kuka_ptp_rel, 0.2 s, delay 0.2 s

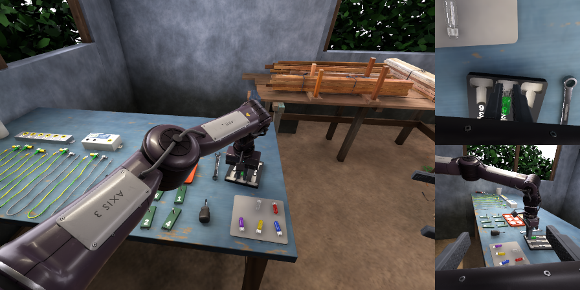R joints -5 76 14 102 -47 63 -137, 467 -275 281, 19 98 -7, 97 -18 18, 110. L joints 92 -5 -118 26 -73 23 123, 677 85 42, 11 0 -99, 3 100 0, 13. Torso joints 655. Camera 140 21 581, 77 22 -60, 28 -96 0

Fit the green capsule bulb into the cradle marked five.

R: PTP_REL {A1 0.05, A2 0.02, A3 -0.08, A4 -0.03, A5 0.05, A6 0.02, A7 0.02}
L: PTP_REL {A1 -0.90, A2 -0.81, A3 -1.28, A4 -1.49, A5 0.87, A6 1.13, A7 -1.64}
L: GRIP(9.5)
